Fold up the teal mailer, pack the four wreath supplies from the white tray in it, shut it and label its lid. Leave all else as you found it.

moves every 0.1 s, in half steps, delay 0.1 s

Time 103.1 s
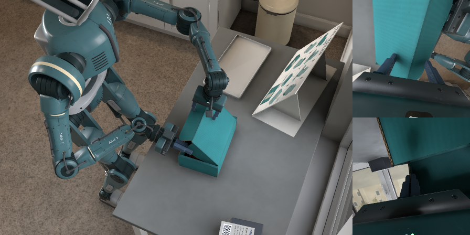C556 R494858451588527462540497592002e379849437 L505846485480598508409479535075e493791553

hold
R500496500500500497518
R493494504
R466486515
R438482521499500501519
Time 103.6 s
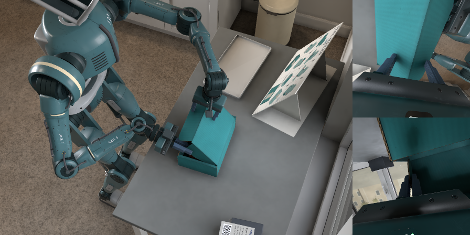C556 R493856452589526462540497592016e376849437 L505847485480598508409479535075e493791553

R432482499493498502500e446478473
R443484467486494500500e445458447 L500504503498500496497
R453486433479492502500e446438429 L500516506491500478497
R461488413473492505500e450420422 L497526509482500455493
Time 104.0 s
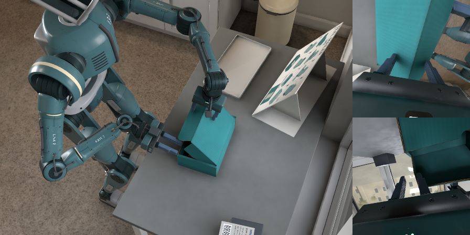C556 R478852446590524463537506593030e364840427 L505848485487599505408487536072e494792556

R474490406468490505500e460410423 L497532509479500447500
R488494403461488506500e475412431 L496530504479500447490
R514500402448484508500 L499530501481500448500
R536506402438480510500 L500528500481500451490
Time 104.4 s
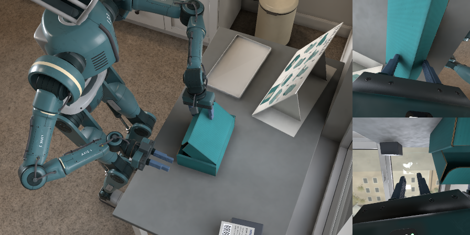C556 R475851427592518465529531591030e359822412 L504853486524597491410525535055e497793567

R546508403434478508500 L500524500484500462500e500508508
R548510404432478510500 L494522503490500476497
R552518408432480510500 L496512502495500487500
R556530415434480508500e542518499
